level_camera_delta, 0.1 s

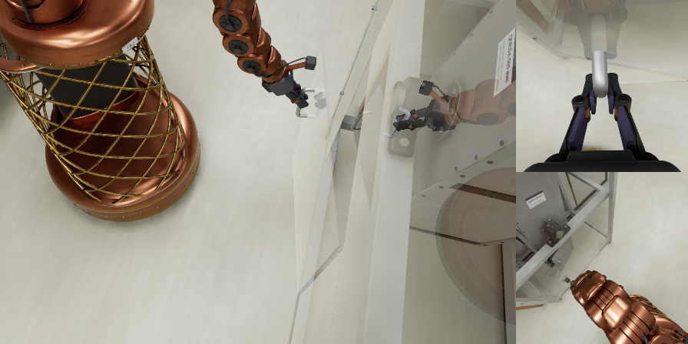R 157 846 642, 61 79 -1, -1 0 -100, 12. Camera 1421, 4 90 44, 100 -4 0

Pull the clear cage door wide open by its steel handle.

R451501494499487502489
